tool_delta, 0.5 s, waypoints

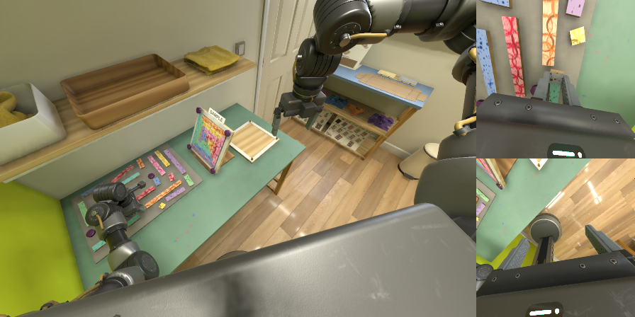R 176 358 387, 0 100 0, 97 0 24, 110. L -463 746 260, 1 100 7, 59 5 -80, 25. Base. Head -14 53. Camera 813, 0 80 60, 100 0 0

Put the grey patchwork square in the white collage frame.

R500500500 L583673494502503444494 B500500500
